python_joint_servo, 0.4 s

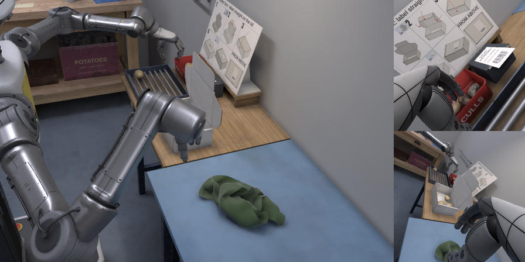R joints 22 80 18 112 117 -88 -21, 502 -428 273, 7 12 -99, 51 85 14, 43, tips 14 21 134, 25 81 136, 6 81 135, -11 81 131. L joints 53 73 -50 99 64 -50 25, 744 395 117, 16 2 -99, -94 30 -15, 52, tips 13 -17 134, 25 -85 135, 7 -85 135, -12 -86 132. Torso joints 610. Base. Camera 211 -1155 924, 32 73 -60, 93 -37 4
right.servo_j([0.379, 1.399, 0.322, 1.947, 2.040, -1.537, -0.374])
right.gripper.move(0.043)
right.move_thumb(0.014, 0.021, 0.134)
right.move_index(0.025, 0.081, 0.136)
right.move_middle(0.006, 0.081, 0.135)
right.move_ring(-0.011, 0.081, 0.131)
left.servo_j([0.934, 1.267, -0.866, 1.731, 1.125, -0.874, 0.438])
left.gripper.move(0.052)
left.move_thumb(0.013, -0.017, 0.134)
left.move_index(0.025, -0.085, 0.135)
left.move_middle(0.007, -0.085, 0.135)
left.move_ring(-0.012, -0.086, 0.132)
torso.move(0.610)
base.move(0.000, 0.000, 0.000)

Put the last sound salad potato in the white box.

right.servo_j([0.381, 1.399, 0.320, 1.947, 2.039, -1.536, -0.374])
right.gripper.move(0.044)
right.move_middle(0.006, 0.081, 0.136)
right.move_ring(-0.011, 0.082, 0.131)
left.servo_j([0.770, 1.512, -0.794, 2.089, 1.070, -1.022, 0.879])
left.move_ring(-0.012, -0.085, 0.132)
